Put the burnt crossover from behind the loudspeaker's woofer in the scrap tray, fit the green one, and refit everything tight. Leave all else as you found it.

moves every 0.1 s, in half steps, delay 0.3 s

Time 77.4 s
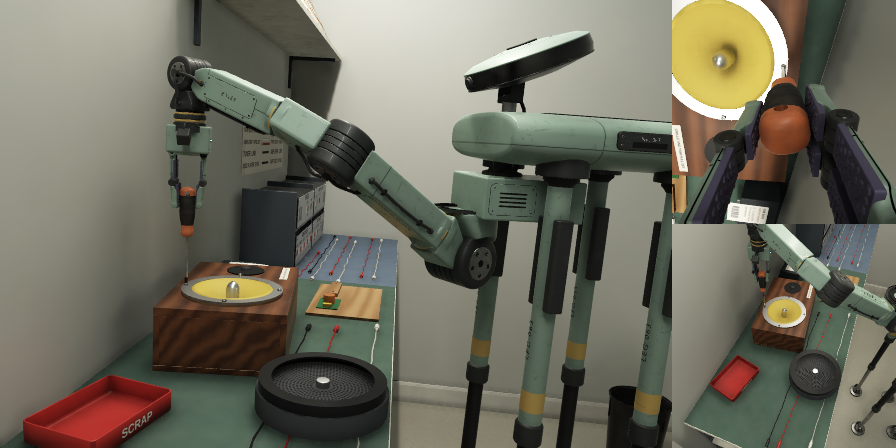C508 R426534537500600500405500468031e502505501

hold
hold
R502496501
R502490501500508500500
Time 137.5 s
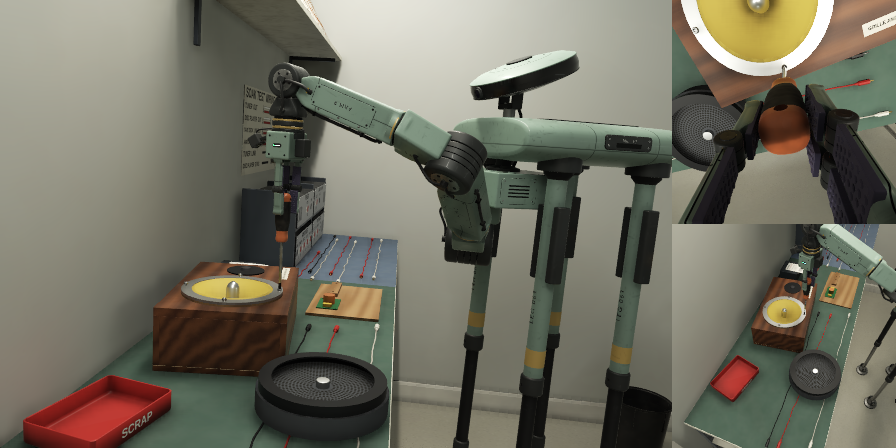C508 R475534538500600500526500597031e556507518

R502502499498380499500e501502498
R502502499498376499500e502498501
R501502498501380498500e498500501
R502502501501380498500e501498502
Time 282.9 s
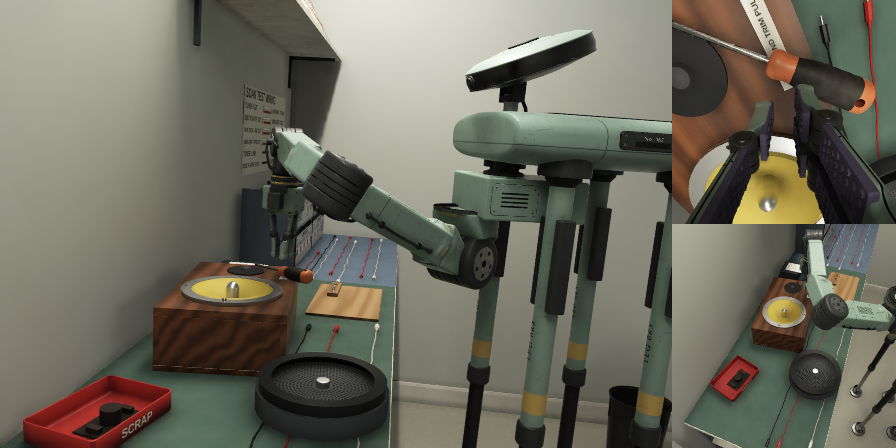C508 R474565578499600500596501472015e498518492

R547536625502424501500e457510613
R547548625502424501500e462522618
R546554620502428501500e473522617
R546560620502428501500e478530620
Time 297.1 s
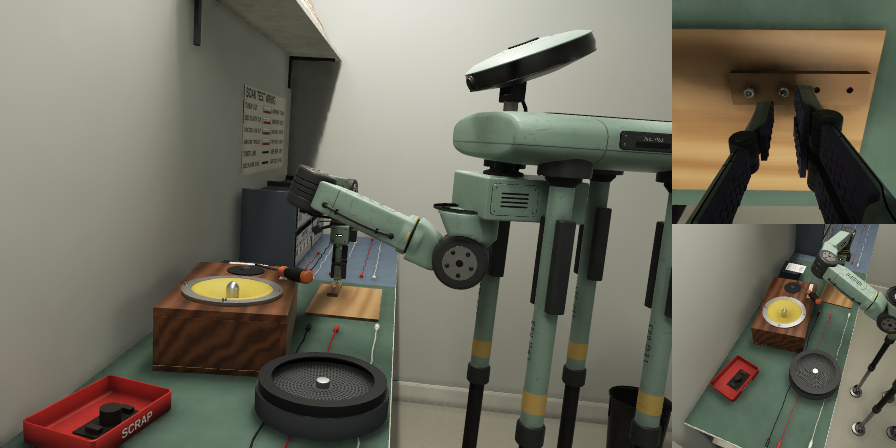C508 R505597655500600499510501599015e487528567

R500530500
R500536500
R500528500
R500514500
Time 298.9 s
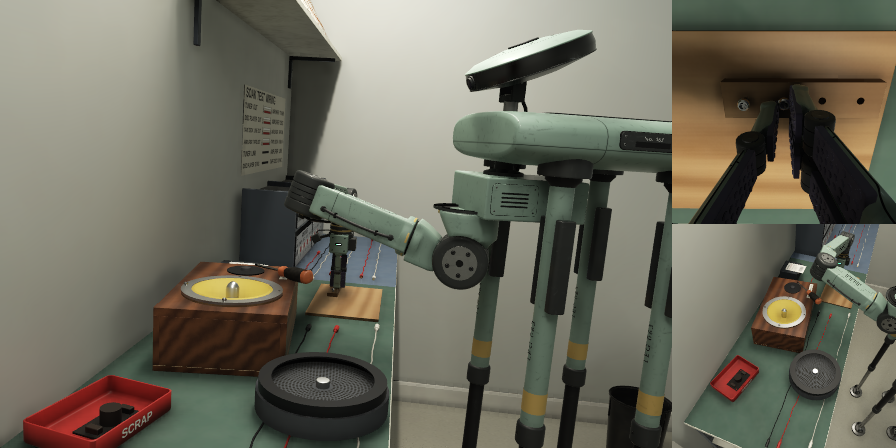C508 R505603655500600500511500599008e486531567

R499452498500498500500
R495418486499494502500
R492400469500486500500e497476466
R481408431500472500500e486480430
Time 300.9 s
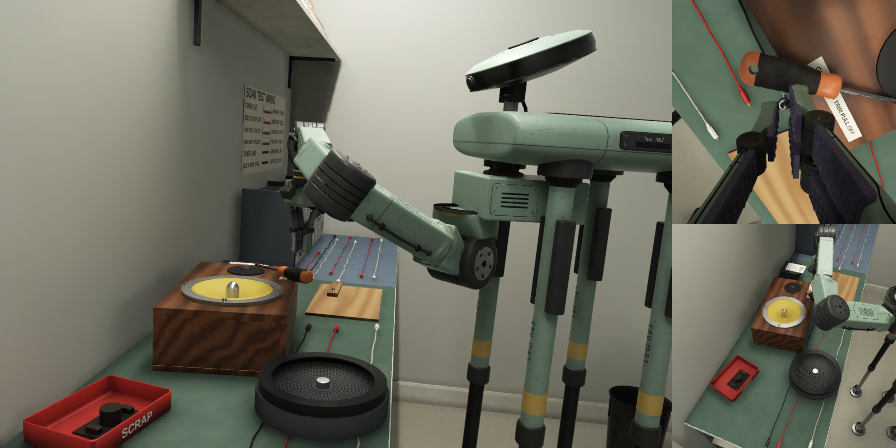C508 R482561565500600500409500542007e509518478

R480530428498472499500
R489518464498484499500
hold
R500500500
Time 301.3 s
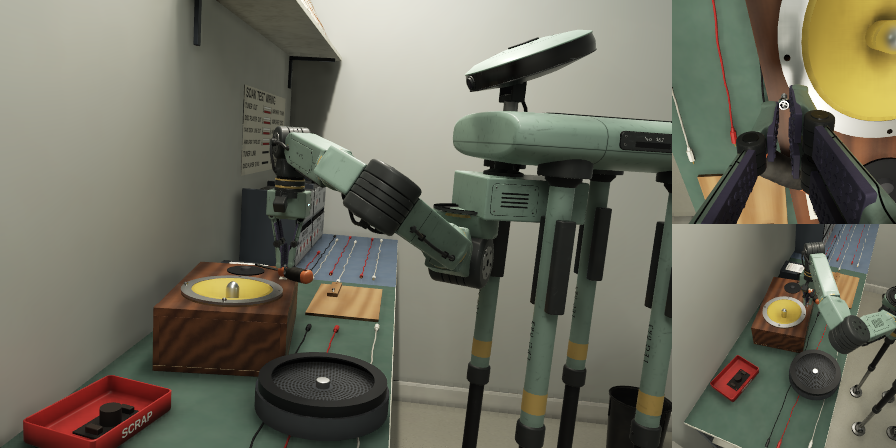C508 R476565544500600500401500513007e521520468

hold
R500504500
R499516502
R501528504
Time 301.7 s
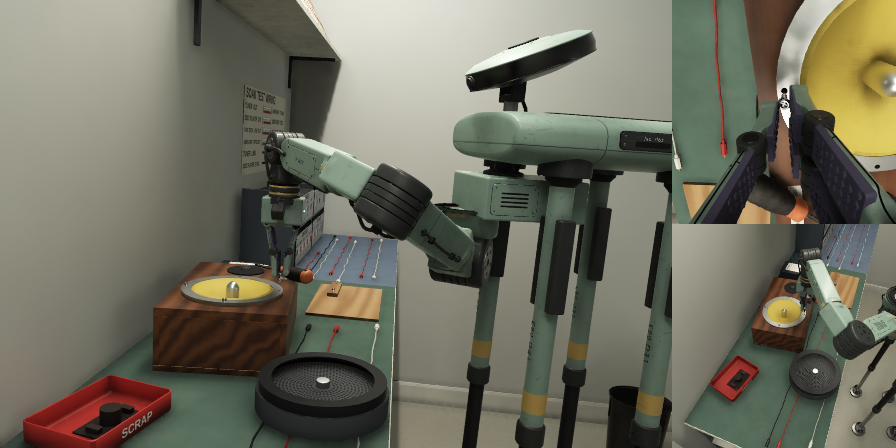C508 R475567540501600499400501506007e524521465

R501532504
R501524502
R500514500
hold
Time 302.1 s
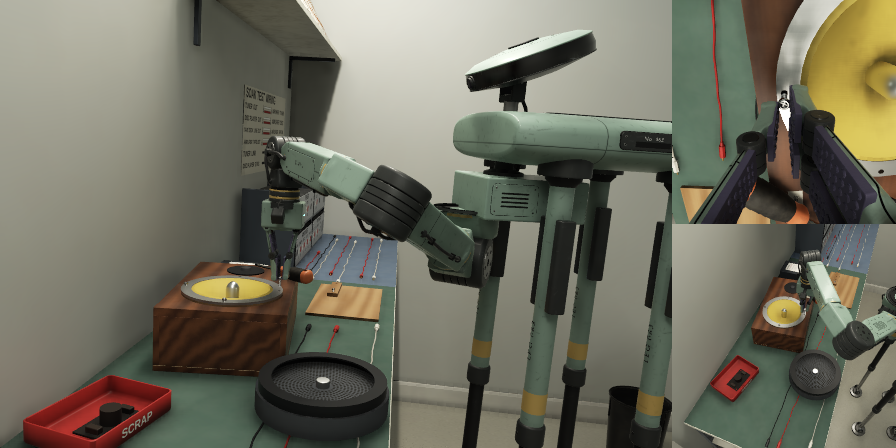C508 R475571540501600499400501506007e523522465

R500500500
hold
hold
R500506500
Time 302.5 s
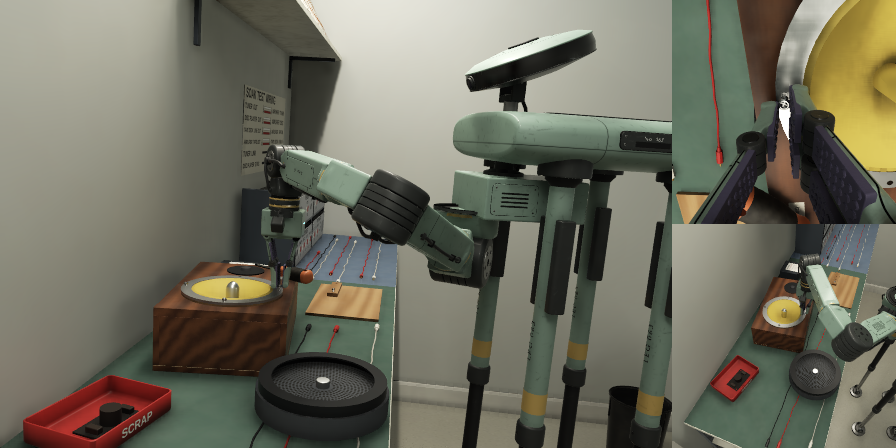C508 R475574540501600499400501506007e523523465

R500510500500508500500
R502508499500548500500
R507504498500590500500e484548491
R507502496500612500500e490540491
R505502495500620500500e498522493
R504502493500618500500e510498494
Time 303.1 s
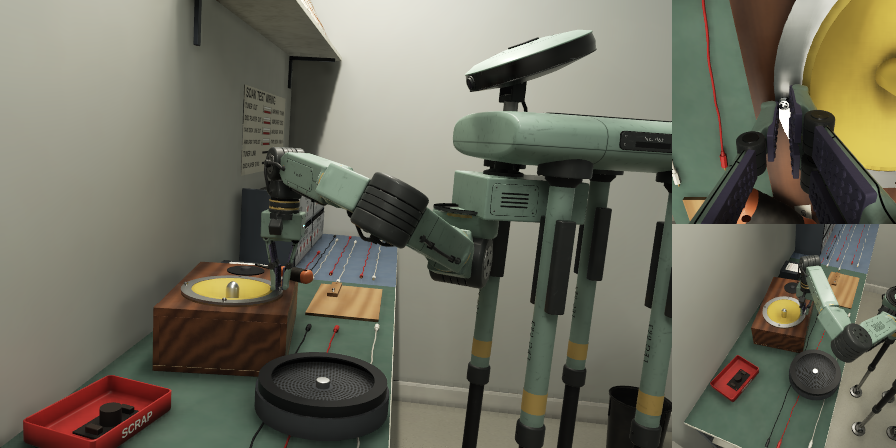C508 R475575540501600499402501519007e522525464

R504502493500618500500e505506495
R502502492500618500500e507502496
R500502492500622500500e505506495
R498502491500620500500e509496496
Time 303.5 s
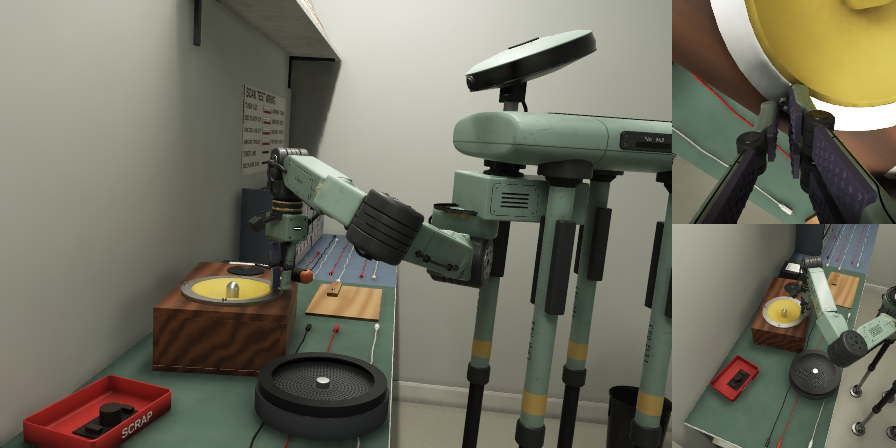C508 R477575539500600499447500585007e521530463

R496502493500622500500e505502497
R496502493498620499500e504496499
R493502494500618500500e498508499
R493502496500620500500e498506499
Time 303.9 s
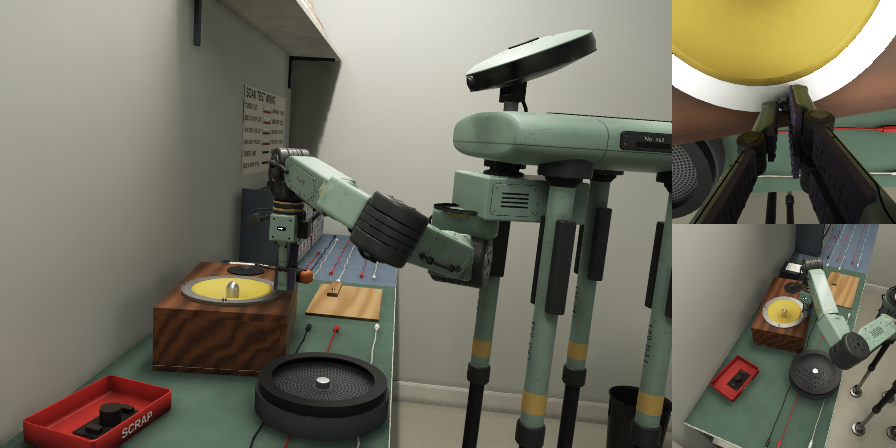C508 R477575538499600500538500592007e523531462

R492502498500618500500e500498500
R492502500500618500500e497498503
R492502500500620500500e497498503
R493502502500622500500e493504504
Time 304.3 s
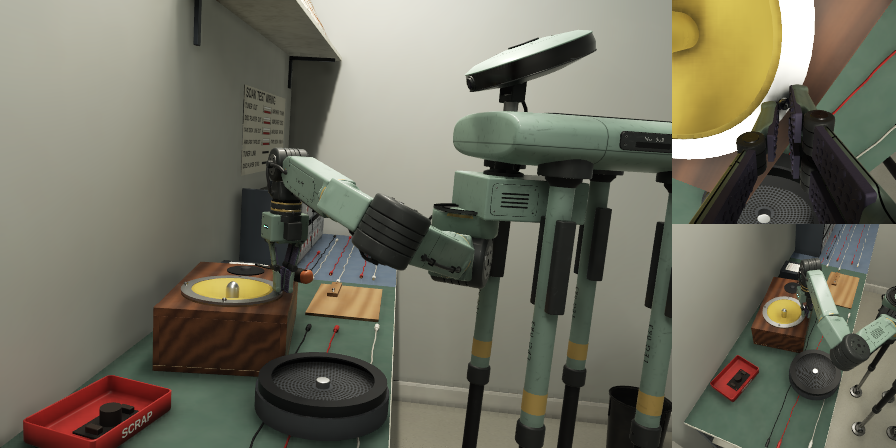C508 R476575537499600501590500543007e523532461

R493502504499618502500e497492505
R495502505500618500500e491504504
R496502507500620500500e492496506
R496502507500622500500e488506505
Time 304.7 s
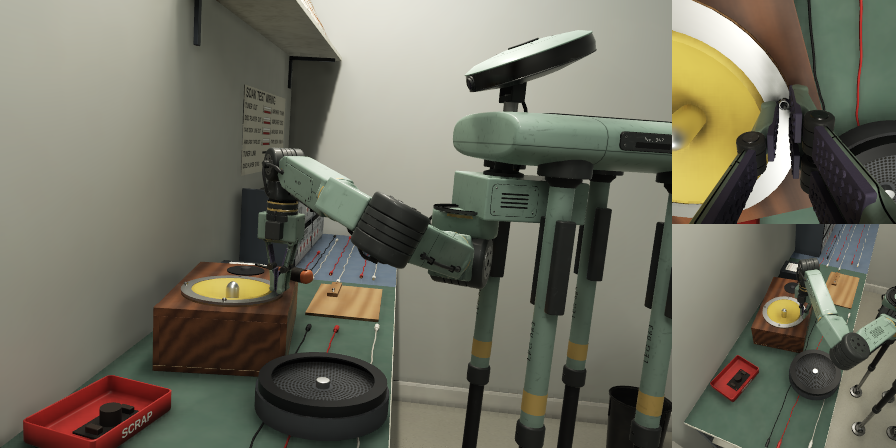C508 R474575537500600501592500461007e523531462

R498502508500618500500e495496505
R500502508500620500500e491506504
R502500507500614500500e493506502
R503498505500574500500e499494502
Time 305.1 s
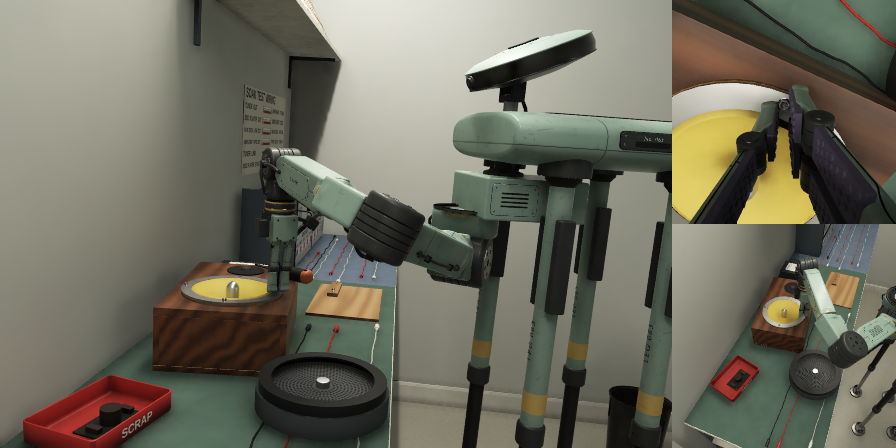C508 R473575538501600501523501403007e521531463

R501494502500530500500e508478502
hold
hold
R500500500500500500500
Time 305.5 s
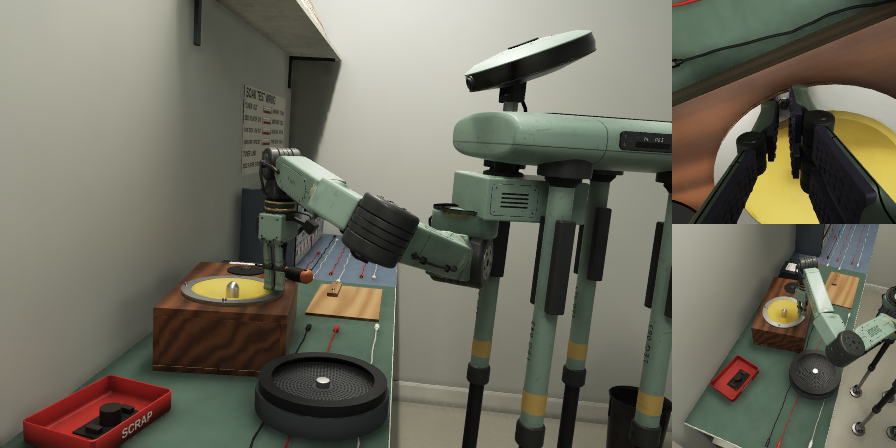C508 R473575539501600500461500408007e520531464

hold
hold
hold
R500500500500500500508
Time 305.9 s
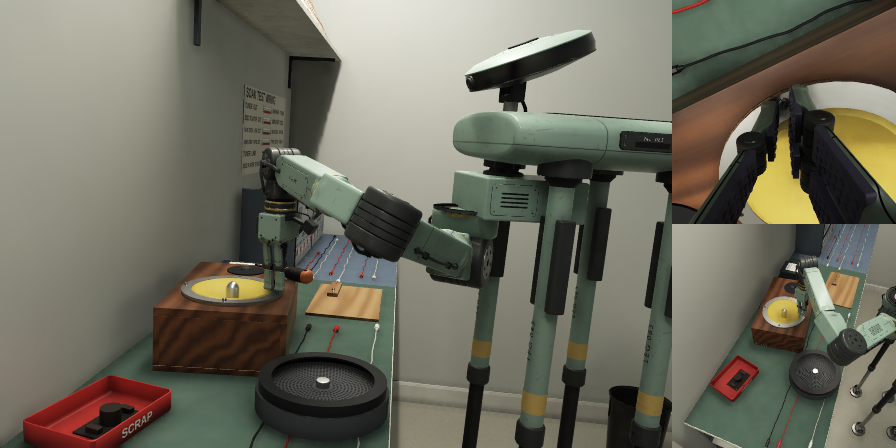C508 R473575539501600500459500409007e520529464

hold
hold
hold
hold
hold
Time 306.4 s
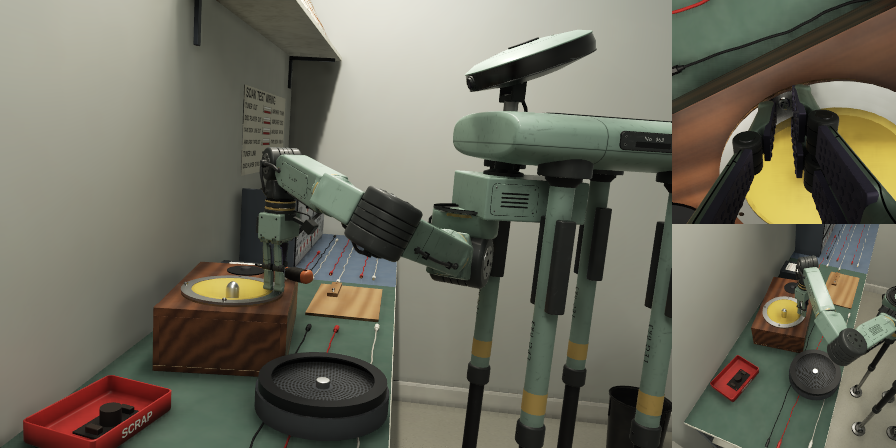C508 R473575539501600500459500409015e520529464

R500470500500498500500
R503444505500492500500
R512444526500460500500
R521464553500424500500
R527484569500402500500e503420542
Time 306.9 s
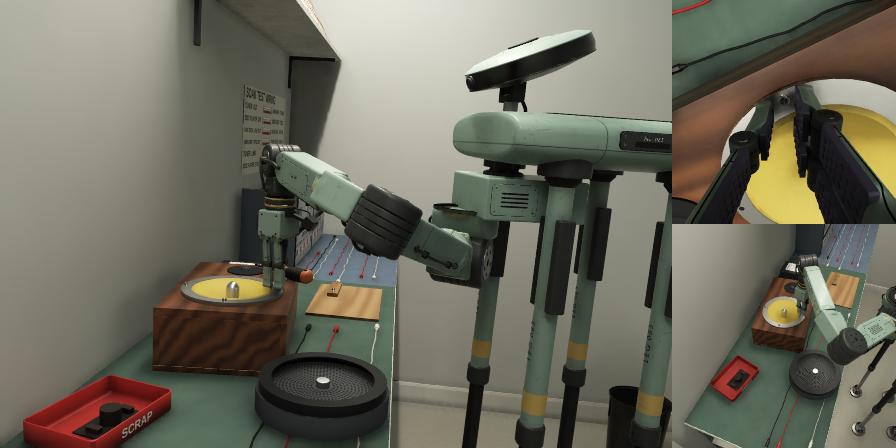C508 R473570539501600500461500408015e521527465

R528496574500396500500e491442541
R528502572500392500500e469478537
R528504574502392501500e453504537
R529506576502390501500e448510540
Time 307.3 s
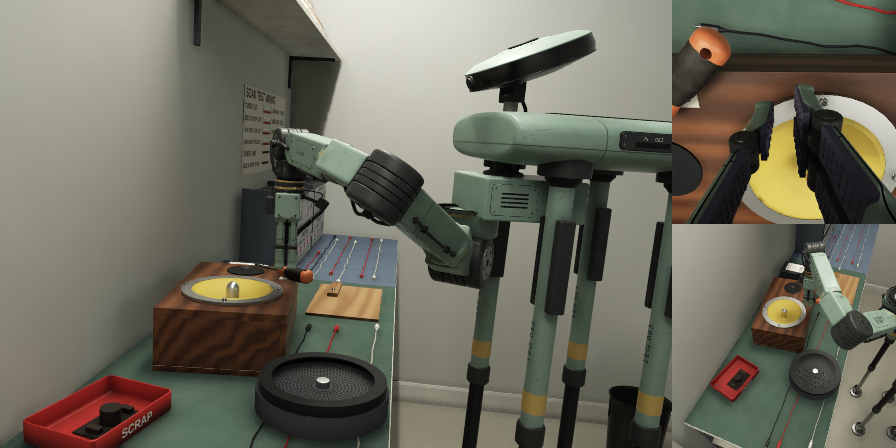C508 R478565552500600500521500402015e520513472

R530504574502390501500e442518546
R528502574500390500500e443514551
R528504574502390501500e446512556
R527506576502390501500e451508559
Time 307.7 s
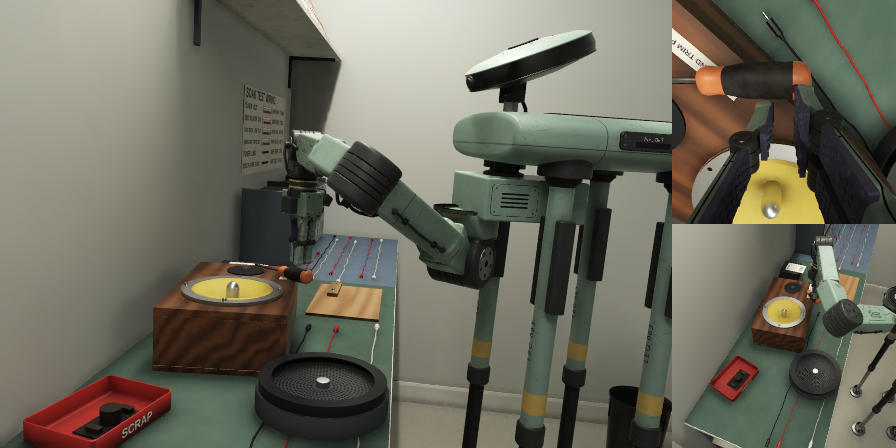C508 R484566567500600500583500444015e510514481

R528508574502392501500e452510564
R530516574500390500500e457504567
R528528572500392500500e459508568
R528544572502392501500e448538571
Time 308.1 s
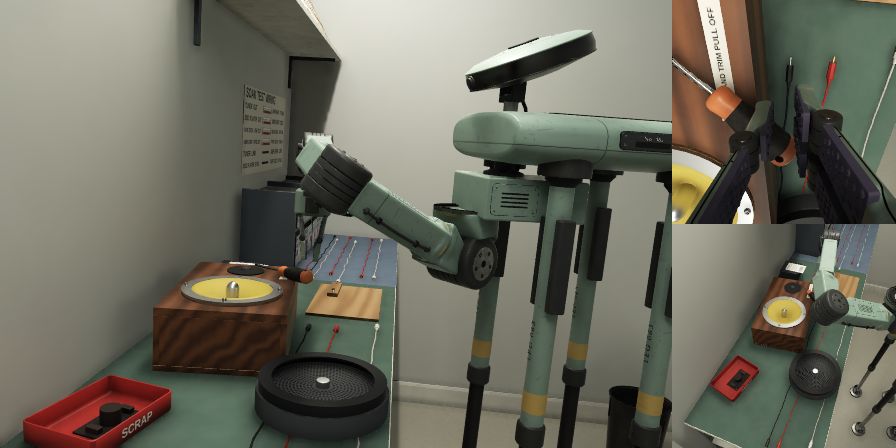C508 R489567582499600500598501517015e499516493

R528568574502390501500e445552572
R525578567502402501500e455552569
R521572551502424501500e473530553
R514550533502452501500e487512532
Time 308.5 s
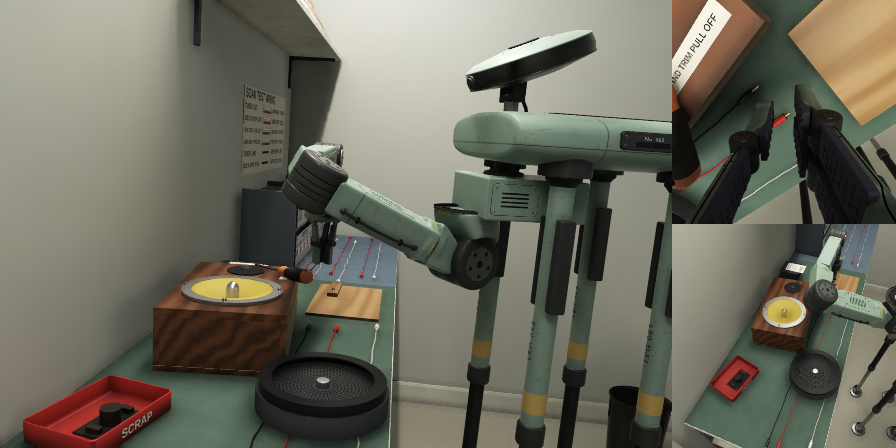C508 R495576598499600499560501580015e489522508

R505526514502476501500
hold
hold
hold
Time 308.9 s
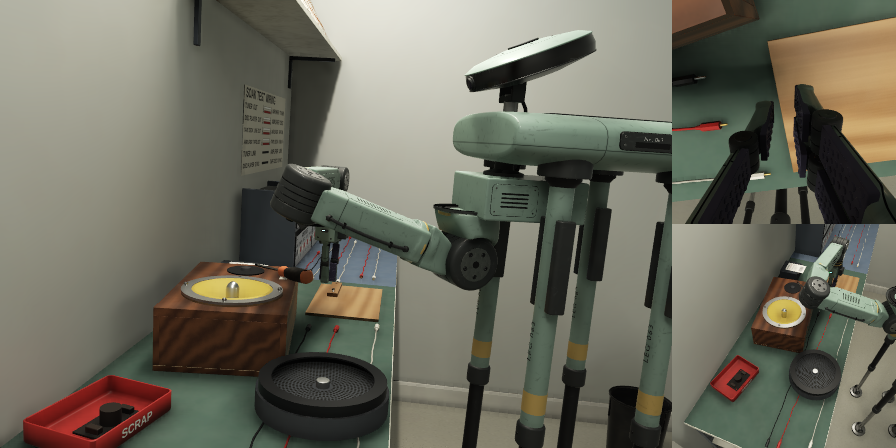C508 R498587605499600499525501597015e485526516

hold
hold
B499497501
B496492503
B493485505
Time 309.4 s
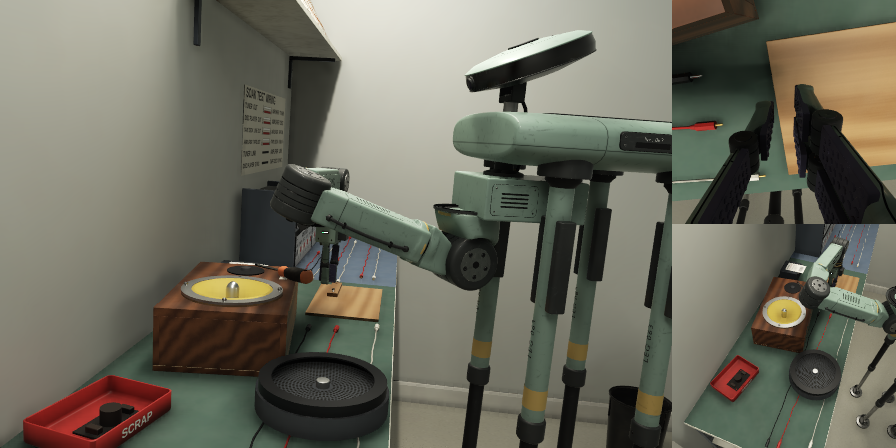C508 R498587605499600500524500597015e485526516

B491478508
B489472510
B486468511
B484463513
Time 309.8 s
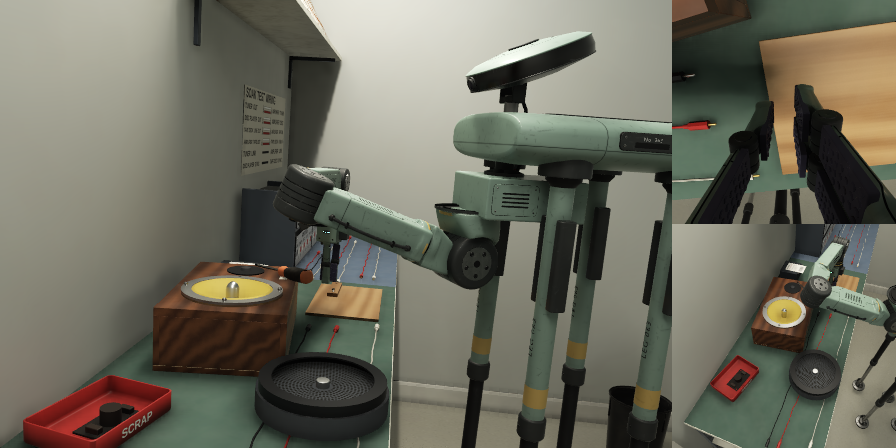C508 R499587609499600500523500597015e487526520

B483460514
R500500500 B482458515
B481457515
B481456515
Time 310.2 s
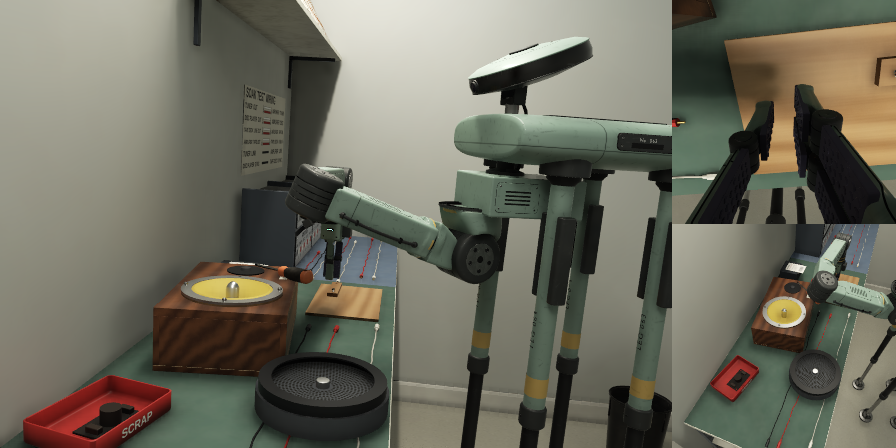C508 R501587620499600500520500598015e492526530

B482456515
B483459515
B484463514
B486467512
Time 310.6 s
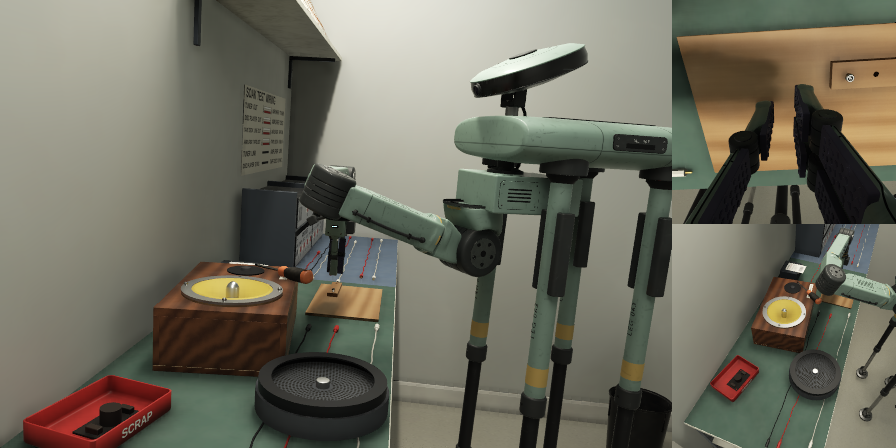C508 R503587633499600500515500599015e498526543

B487470510
B490476508
B493483506
B496490504
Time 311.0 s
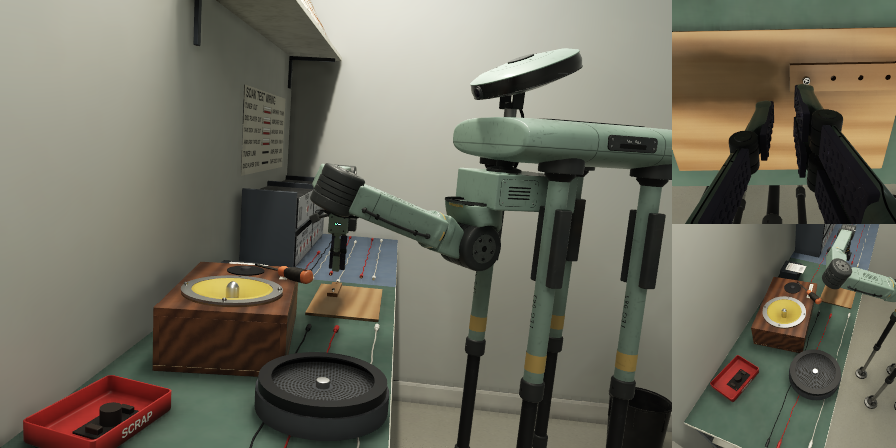C508 R504587644499600500512500599015e502526553

hold
hold
hold
hold
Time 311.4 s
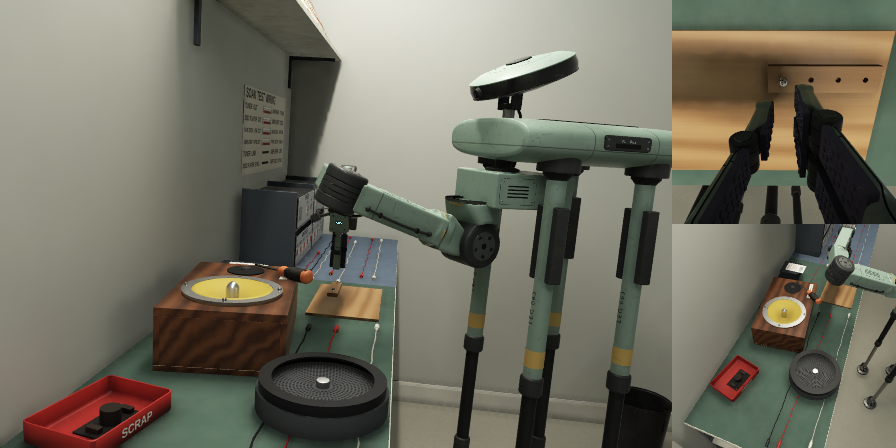C508 R504587648499600500510500599015e504526557

hold
R500522500
R500544500
R500552500
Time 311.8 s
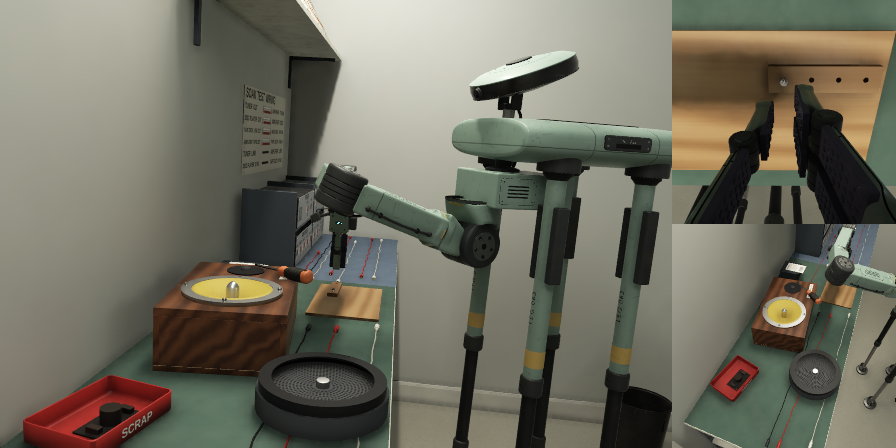C508 R504587647499600500511500599015e504526557

R499542502
R500524500
hold
hold
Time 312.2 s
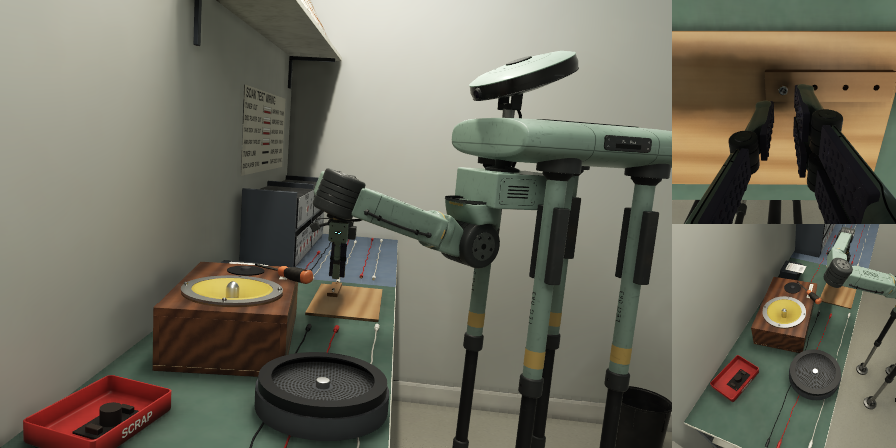C508 R504596647499600500511500599015e502529557

R500500500
R500502500
R502516501
R502528501
R502532501
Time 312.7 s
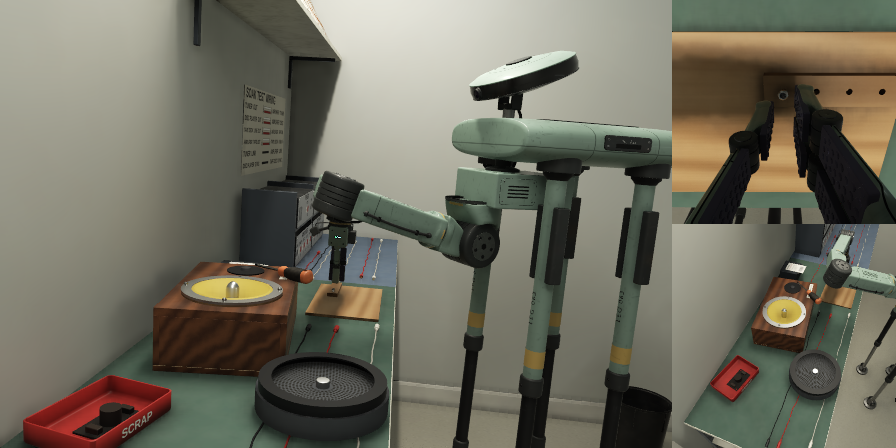C508 R504597647499600500511500599015e502530557

R500526500
R500516500
hold
hold
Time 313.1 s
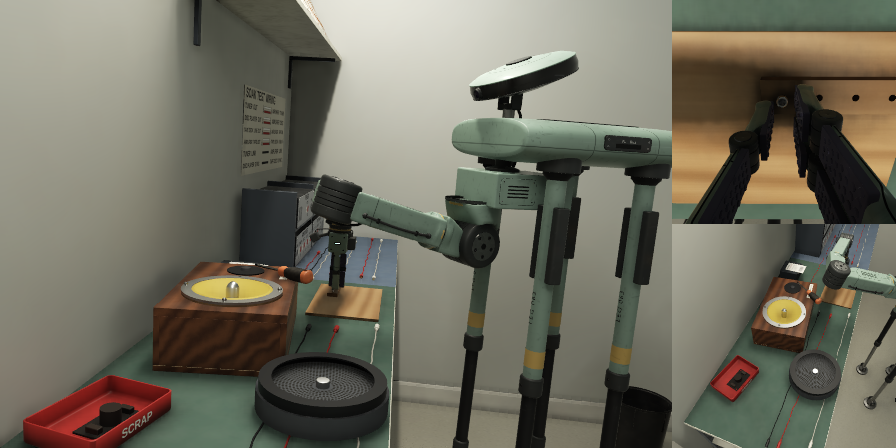C508 R505603647499600500511500599015e501532558

R500500500500498500492
hold
R500500500500500500500
hold
hold
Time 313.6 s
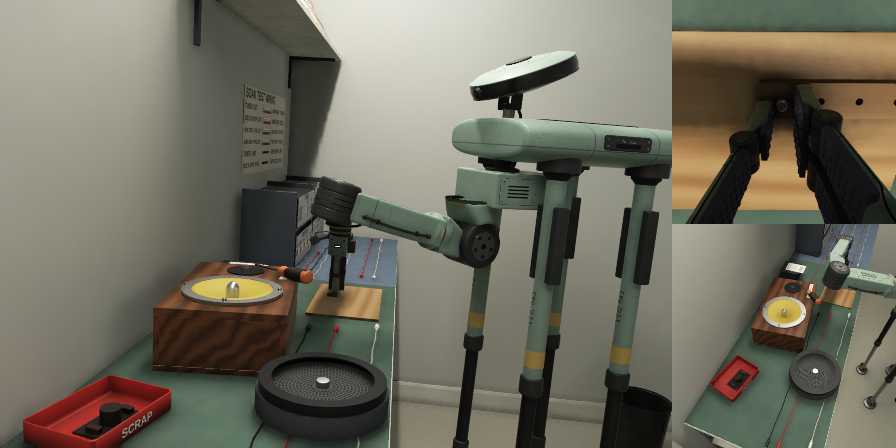C508 R505603647499600500510500600010e501532558

hold
R500500500500500500497
hold
hold
hold
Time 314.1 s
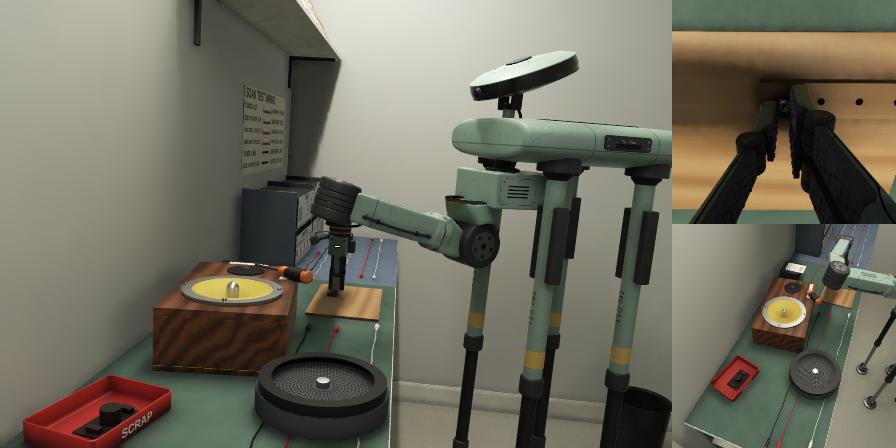C508 R505603647499600500510500599008e501532558

hold
hold
hold
R498500499
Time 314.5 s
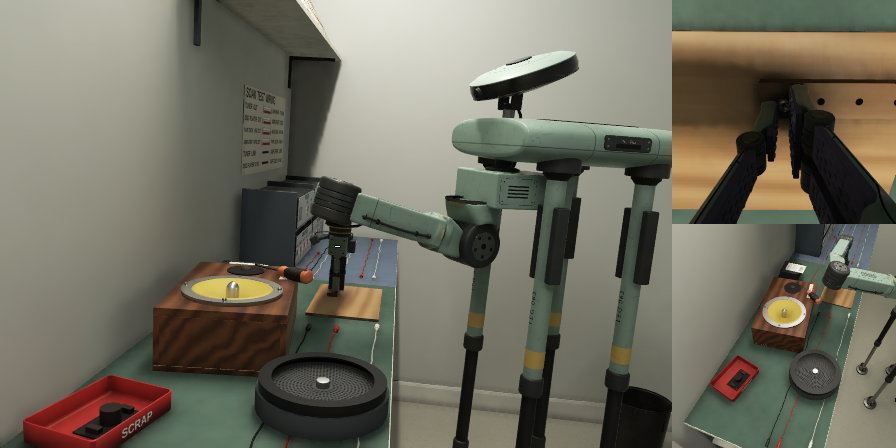C508 R505603647499600500510500599007e501532558

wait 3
R500478500
R499452498
R494420490500494500500
R485404477500482500500
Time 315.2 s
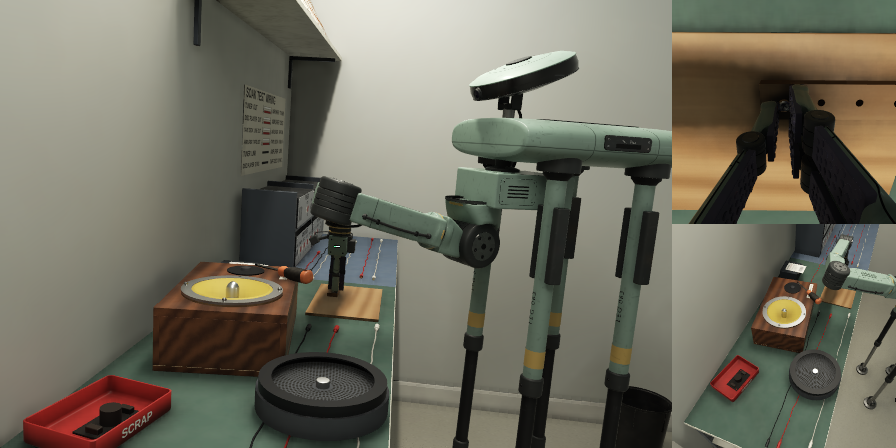C508 R505603647499600500510500599007e502532558

R465408447500460500500e538460450
R446428417500442500500e544480429
R430440398500428500500e543508418
R429446396499426498500e545504427
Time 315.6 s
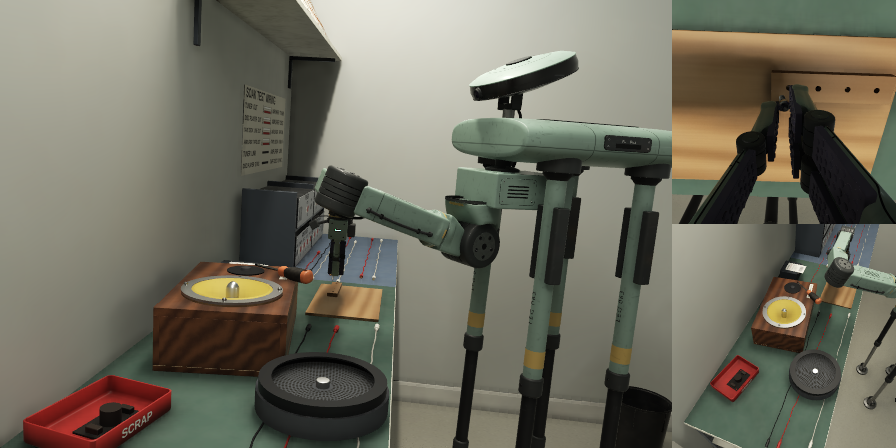C508 R503589645499600500505500600007e505526555

R431450396499426498500e550490439
R431450396498426499500e553474448
R427454393498422501500e552474454
R427460395498424501500
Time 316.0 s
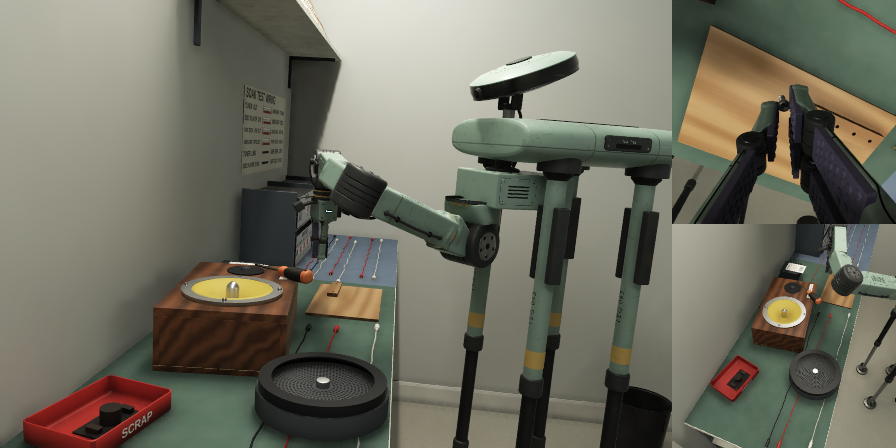C508 R489574624500600500455500589007e517523537

R428464391498422499500
R428468391500422500500
R425480388499420502500
R424494390498422501500
